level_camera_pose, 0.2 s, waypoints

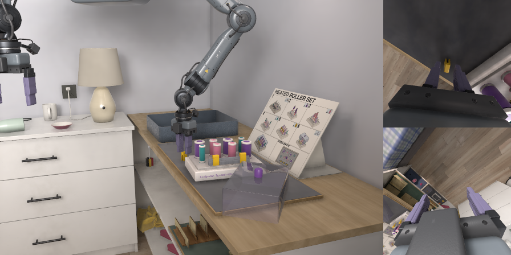R -475 152 957, 0 100 0, -98 0 21, 94. L -34 427 1386, 0 100 0, 73 0 -68, 34. Base. Camera 484, 0 24 97, 100 1 0
R381538489500600500402500521094 L491607597500600500573500432034 B500500500

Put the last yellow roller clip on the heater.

L492609597500600500573500432000
